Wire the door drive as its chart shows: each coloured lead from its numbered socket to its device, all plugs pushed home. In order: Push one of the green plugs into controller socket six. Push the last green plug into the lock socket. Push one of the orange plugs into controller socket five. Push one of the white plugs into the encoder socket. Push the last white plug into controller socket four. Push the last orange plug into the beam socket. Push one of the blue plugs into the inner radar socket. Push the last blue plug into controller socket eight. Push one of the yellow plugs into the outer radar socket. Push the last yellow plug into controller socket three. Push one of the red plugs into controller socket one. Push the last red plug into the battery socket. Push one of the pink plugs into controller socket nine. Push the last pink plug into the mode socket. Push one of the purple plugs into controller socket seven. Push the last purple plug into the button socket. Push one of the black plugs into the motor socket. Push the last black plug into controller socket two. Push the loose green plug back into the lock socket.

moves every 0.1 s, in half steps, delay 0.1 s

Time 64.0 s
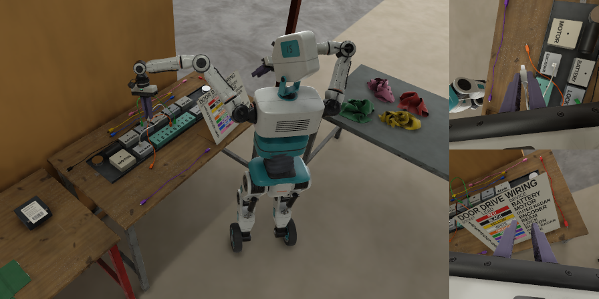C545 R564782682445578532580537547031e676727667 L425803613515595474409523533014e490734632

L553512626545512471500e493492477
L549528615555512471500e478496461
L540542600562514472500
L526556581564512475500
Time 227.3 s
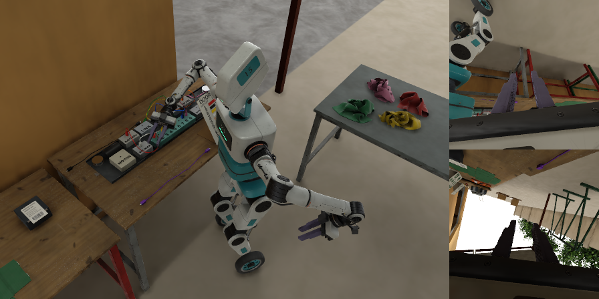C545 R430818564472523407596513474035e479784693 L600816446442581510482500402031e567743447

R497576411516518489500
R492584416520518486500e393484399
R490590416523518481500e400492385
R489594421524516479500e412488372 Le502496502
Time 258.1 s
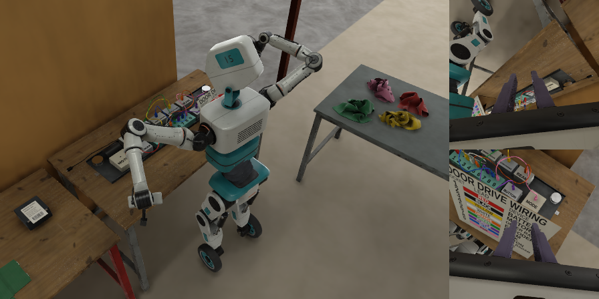C545 R547788703451586513526500597031e640739645 L433816488491581558401500485031e423742523

B492501429
L500500500 B492501425
B492500422
L498500502 B492500420
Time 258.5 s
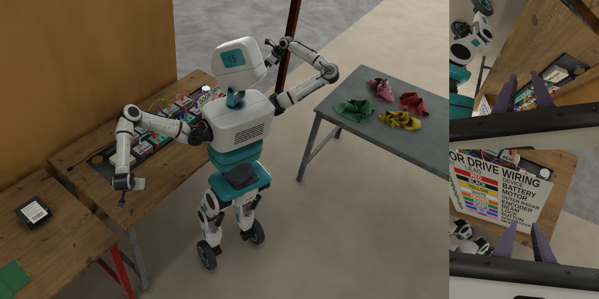C545 R577788695455586523547500588031e656739618 L418816511504581558400500507031e416742548

B492501420
L500500500 B492501421
R500500500 B492501423
B493500426
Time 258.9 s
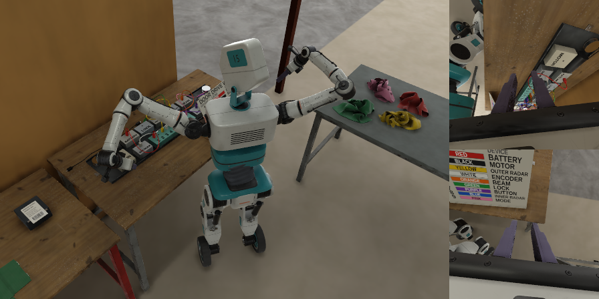C545 R607788680462586533567501574031e664739585 L408816540518581556405500531031e415742576

B493500430
B493500435
L500500498 B494501441
B495501448
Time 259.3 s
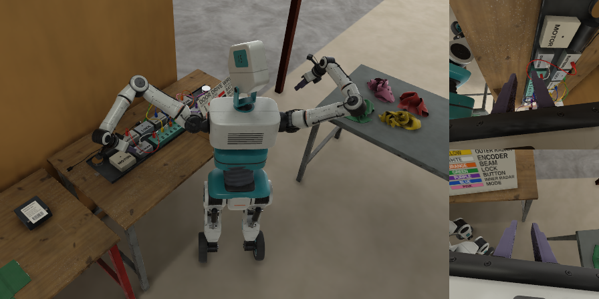C545 R630788661470586541581501559031e666739558 L405816566529581551414500550031e419742599

B495500456
R498500500 L500500500 B496500464
B497500473
R498500502 L500500498 B498500482
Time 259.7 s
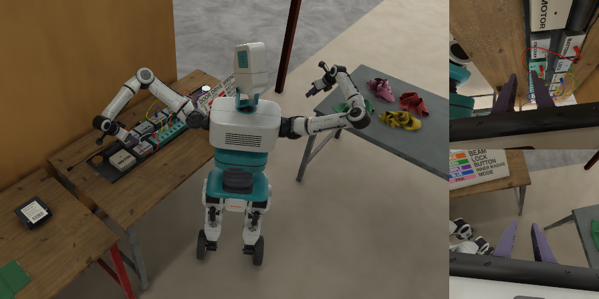C545 R641788647476586544588500548031e664739542 L406816581536581547421500561031e423742611

B499500491
L500500498
hold
R498500500
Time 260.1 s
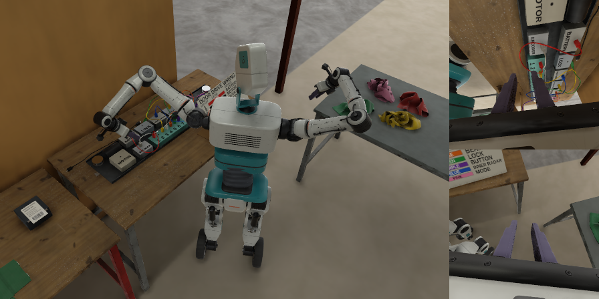C545 R643788644477586544589500546031e663739540 L407816584537581546422500563031e424742612

hold
hold
L493512503489500506500
L483526507476500515504
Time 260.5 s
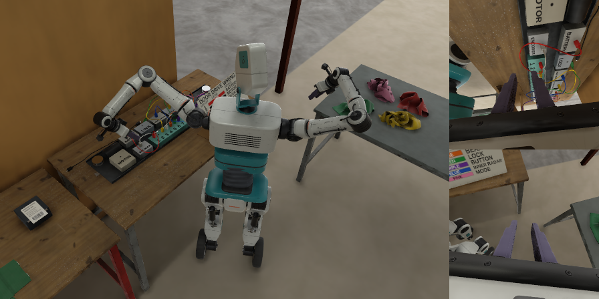C545 R642788645477587544589500546031e663739540 L406817583536582545422500563031e425742614

L468540512463502521500
L452550513454502525500
L435554511450500528500
L420554507450500528500
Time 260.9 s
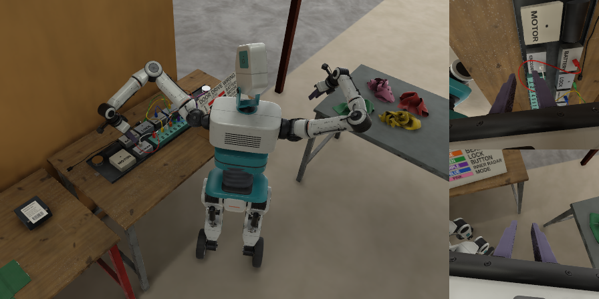C545 R642788645477587544589500546031e663739540 L398826586522596518422506563035e434745630

L403548503456502527500
L390542499463502528500
L381534495469500528500
L374528490475500529500
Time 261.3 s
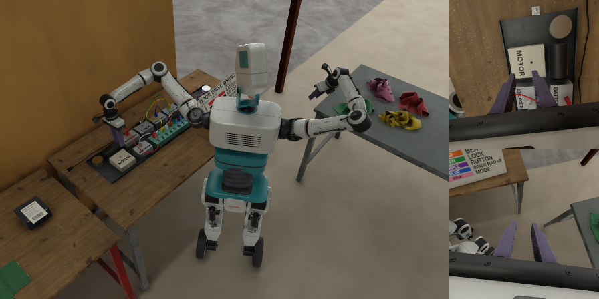C545 R642788645477587544589500546031e663739540 L376836586502599487421510561035e434757638

L369526487480502532500
L371526484481504536500
L377530485477506541500
L383536486475510541500
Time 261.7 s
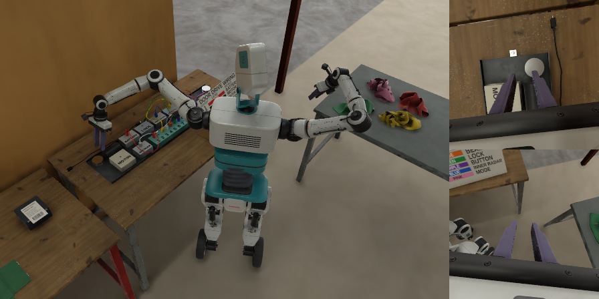C545 R642788644477586544589501546031e663739540 L348843583478593470421501561035e429768636

L395542484473518538500
L407544481470526534500
L426542478472530524500
L444540476478530512500
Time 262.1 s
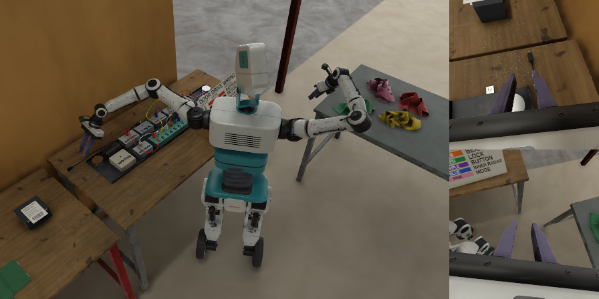C545 R642788645477587544589501546031e663739540 L326852580451576458431496573035e426782635

L459536475487520505500
L471532479
L486518489
L495504497500502500500
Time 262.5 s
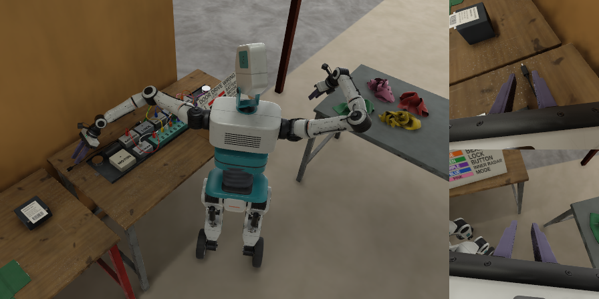C545 R642788645477587544589501546031e663739540 L318860575444571457440500580035e422787630

hold
hold
L484516489
L469532477
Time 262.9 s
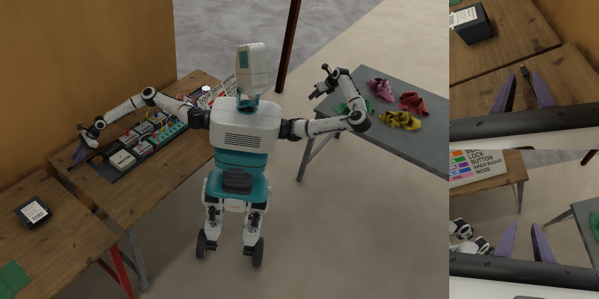C545 R642788645477587544589501546031e663739540 L318860575443571458441500581035e421788628

L469534477
L477530486
L486524492
L491518494
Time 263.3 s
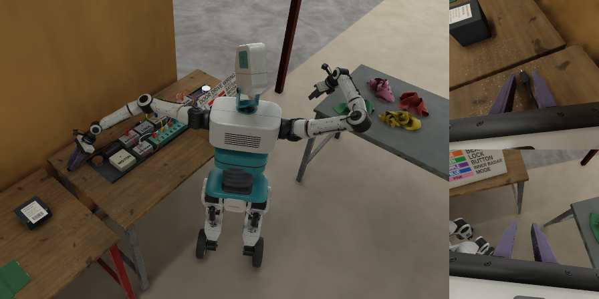C545 R642788645477587544589501546031e663739540 L312867570443571458440500580035e417794620

L496512499
hold
hold
L500502500502500500465
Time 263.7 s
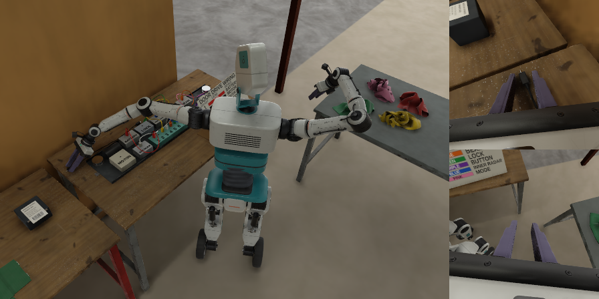C545 R642788645477587544589501546031e663739540 L311869570443570458441500580035e417795619

hold
hold
hold
hold
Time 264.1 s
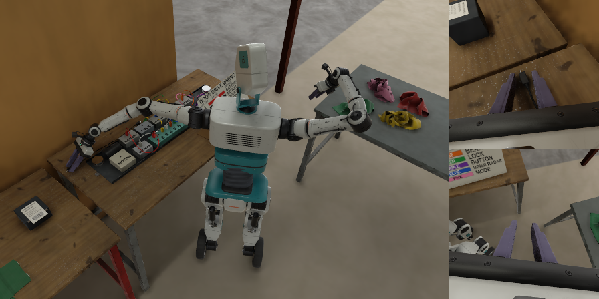C545 R642788645477587544589501546031e663739540 L311869570443571458441500580021e417795619

hold
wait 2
L500500502500500500510
L500498502
L502500502
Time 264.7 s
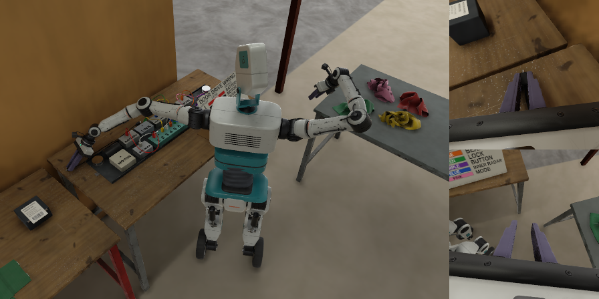C545 R642788645477587544589500546031e663739540 L311869570443571458441500580014e417795619

L504502501
hold
hold
hold
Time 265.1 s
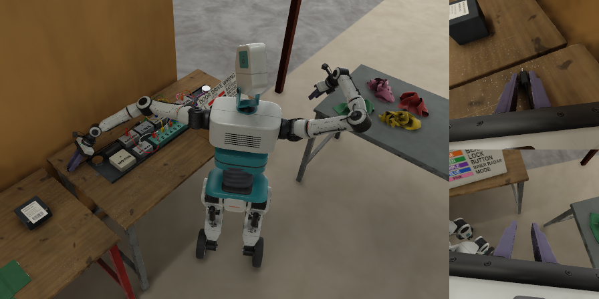C545 R642788645477587544589500546031e663739540 L312869570443570458441500581024e417794620

L500502500500500500476
hold
hold
hold
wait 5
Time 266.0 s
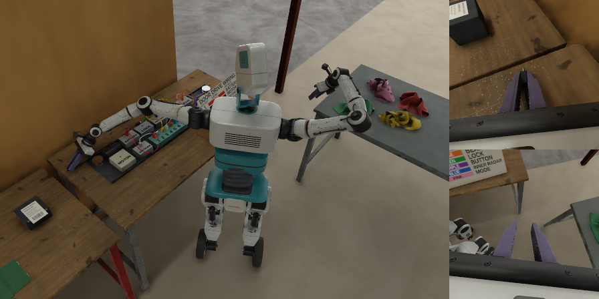C545 R642788645477587544589501546031e663739540 L311869570442570459441499581014e417794620

hold
hold
hold
L502476500
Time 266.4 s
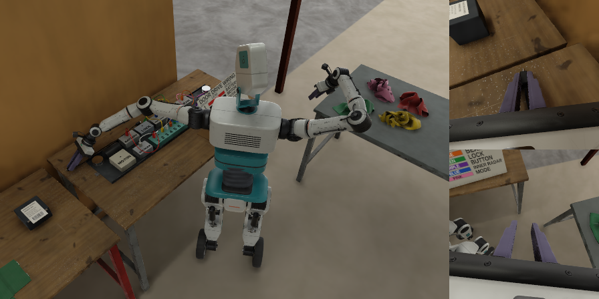C545 R642788645477587544589501546031e663739540 L311869570443570458441500581014e417795620

L504448497504496499500
L511426492515484503500
L519418484526472509500
L526422477539462513500
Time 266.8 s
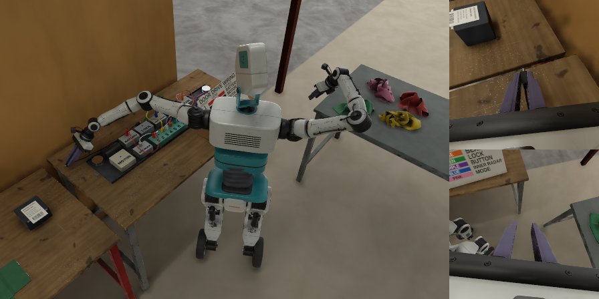C545 R642788645477587544589500546031e663739540 L314855569445573460432489573014e418784623

L531428472549456513500
L535436471555456512500
L540442476557458511500
L548446485559460511500
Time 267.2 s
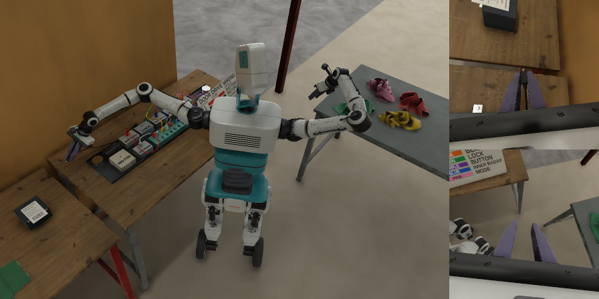C545 R642788645477587544589500546031e663739540 L322840563449582475416459536014e418772622

L557450497561460511500
L567456511561464509500
L578464526558468507500
L588476542556472505500e525462522
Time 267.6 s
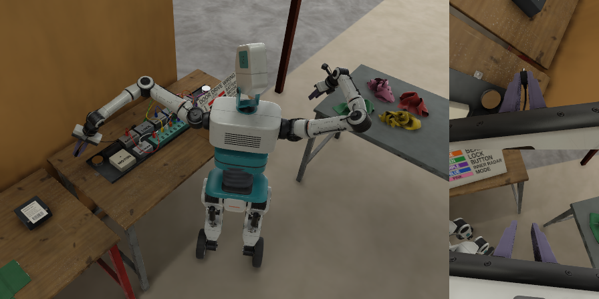C545 R642788645477587544589500546031e663739540 L336830565446584499417446489014e421762623

L596486553555476502500
L601500558554478496500
L601514560553478492500
L599528558553476488500
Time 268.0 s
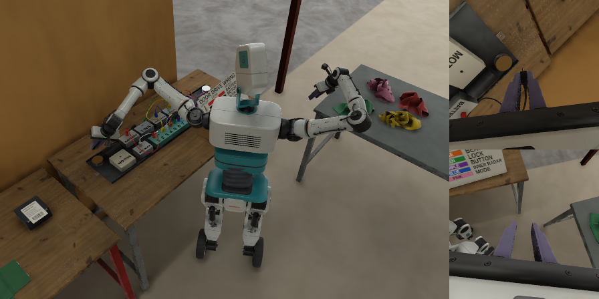C545 R642788645477587544589500546031e663739540 L358829577443579522423457453014e426753627

L594542553554476483500
L583554541551474482500
L569562529547474481500
L546564518536480485500
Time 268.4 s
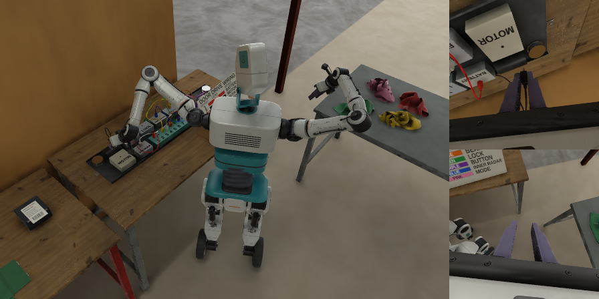C545 R642788645477587544589500546031e663739540 L376839586445573540432489427014e424750621

L526560509523488492500
L511552504511494496500
L502542502
L500526500
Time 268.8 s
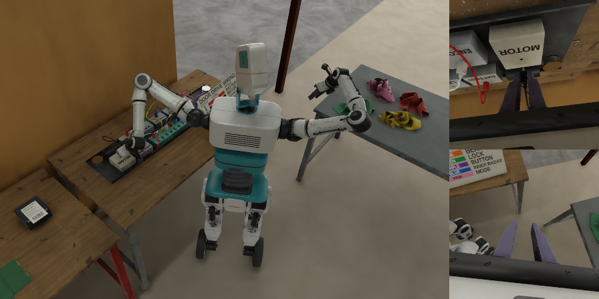C545 R642788645477587544589501546031e663739540 L379851587445570545437500423014e418754614

hold
hold
hold
L502506502
L504512501
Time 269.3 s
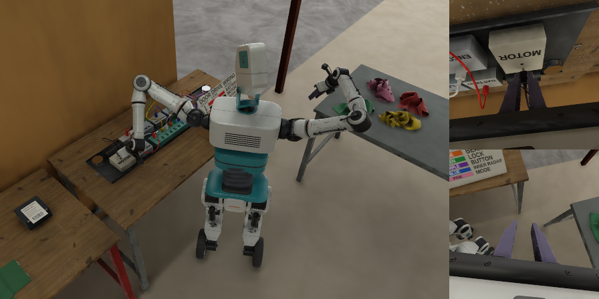C545 R642788645477587544589500546031e663739540 L379852587445571545437500423014e418755613

L502514500
L500514500
L500516500
L500516500
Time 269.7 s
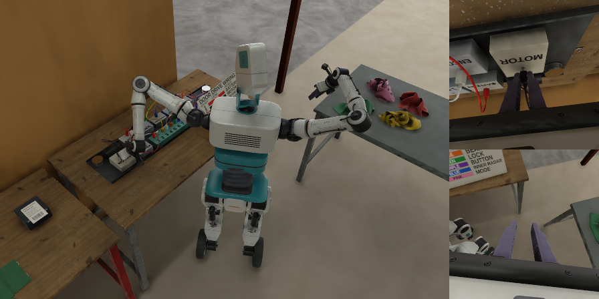C545 R642788645477587544589500546031e663739540 L379855587445570545436500423014e417757612

hold
L502510498
hold
hold
